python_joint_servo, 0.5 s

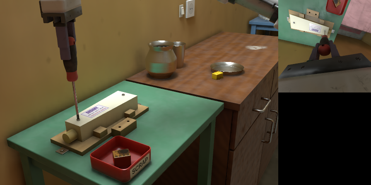R joints 2 113 -90 65 -69 100 37, 752 328 1008, 0 0 -100, -47 88 0, 31. Torso joints 537. Base. Camera 243 770 1179, 54 -75 -39, -82 -57 -3
arm.servo_j([0.037, 1.971, -1.565, 1.136, -1.207, 1.742, 0.646])
arm.gripper.move(0.031)
torso.move(0.537)
base.move(0.000, 0.000, 0.000)

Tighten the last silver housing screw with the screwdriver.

arm.servo_j([0.056, 2.009, -1.620, 1.170, -1.147, 1.696, 1.846])
arm.gripper.move(0.021)
torso.move(0.536)
